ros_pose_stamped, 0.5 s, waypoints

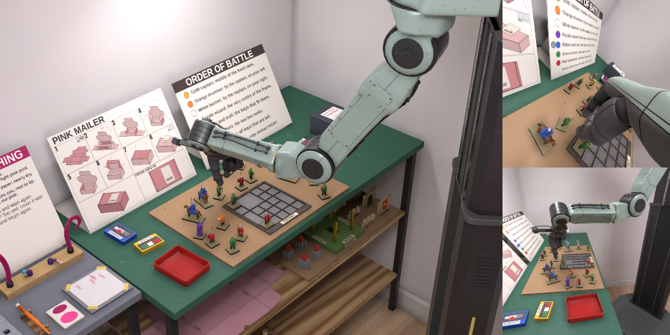R 553 -340 100, -1 -6 -100, -39 -92 6, 9, tips 19 36 149, 21 76 150, 8 53 88, -13 49 80. Base. Camera 287 1518 1370, 8 -83 -55, -100 -9 -1
pose: {position: {x: 0.5531, y: -0.3405, z: 0.0999}, orientation: {x: 0.980, y: -0.199, z: -0.001, w: 0.029}}
gripper: {position: 0.0095}
thumb: {thumb_x: 0.0190, thumb_y: 0.0358, thumb_z: 0.1491}
index: {index_x: 0.0210, index_y: 0.0760, index_z: 0.1504}
middle: {middle_x: 0.0080, middle_y: 0.0527, middle_z: 0.0882}
ring: {ring_x: -0.0133, ring_y: 0.0486, ring_z: 0.0796}
base: {forward: 0.0000, left: 0.0000, turn_left: 0.000}

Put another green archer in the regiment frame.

pose: {position: {x: 0.5708, y: -0.3560, z: 0.0806}, orientation: {x: 0.985, y: -0.172, z: -0.008, w: 0.029}}
gripper: {position: 0.0097}
thumb: {thumb_x: 0.0192, thumb_y: 0.0358, thumb_z: 0.1491}
index: {index_x: 0.0204, index_y: 0.0756, index_z: 0.1503}
middle: {middle_x: 0.0080, middle_y: 0.0527, middle_z: 0.0898}
ring: {ring_x: -0.0133, ring_y: 0.0486, ring_z: 0.0797}
base: {forward: -0.0001, left: 0.0000, turn_left: 0.000}
